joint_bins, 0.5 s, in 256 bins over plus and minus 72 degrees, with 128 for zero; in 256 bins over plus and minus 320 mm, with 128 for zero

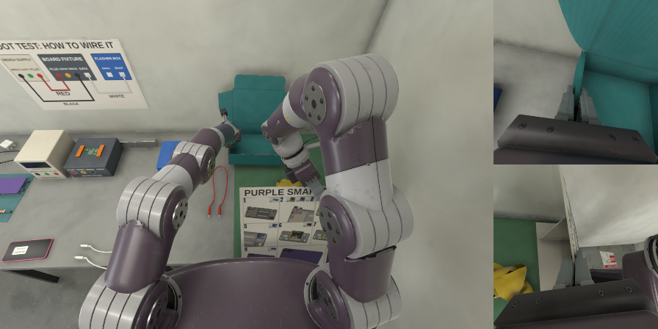R joints -15 29 3 118 154 -70 115, 311 -220 278, -44 -54 -72, -86 2 51, 7. L joints -17 64 38 26 146 -18 45, 701 34 88, 61 -1 -79, -2 -100 0, 13. Torso joints 779. Base. Head -3 54. Camera 17 -5 845, 58 -3 -81, -5 -100 0

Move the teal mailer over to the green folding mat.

128 133 132 128 126 137 133 0 127 141 122 122 126 128 131 0 128 128 128 128 128 128
